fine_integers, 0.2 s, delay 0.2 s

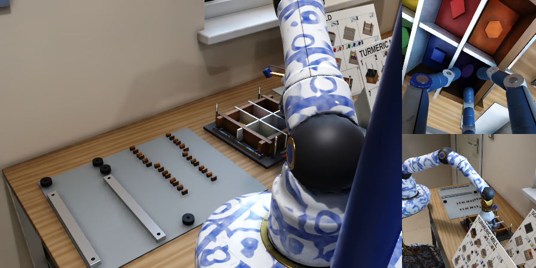R 388 -484 60, 3 5 -100, -14 -99 -5, 31, tips 0 -23 147, 19 12 147, -22 12 146. Base. Camera -131 470 662, 57 -62 -54, -73 -68 1
38829,-48386,6011,-30855,2199,-366,3110,0,-2326,14659,1949,1154,14662,-2179,1172,14643,0,0,0

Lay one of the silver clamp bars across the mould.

39166,-46649,10424,-30857,2199,-367,4424,0,-3080,14684,2563,1479,14658,-2556,1399,14630,1,1,0
